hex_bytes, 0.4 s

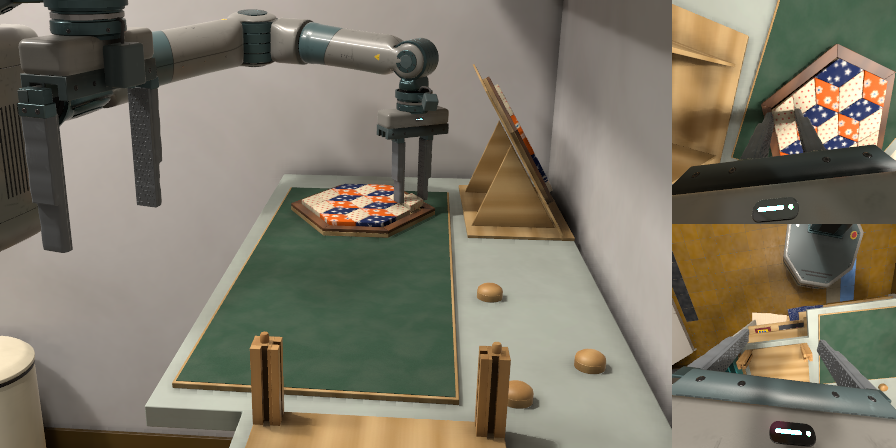R -215 236 724, 0 100 0, 37 0 93, 128. L 143 452 1502, 0 100 0, -92 0 -40, 40. Base. Camera 500, 0 32 95, 100 0 0

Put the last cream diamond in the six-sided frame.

8008008008008008000007FF7F881A800800800C4F800800800
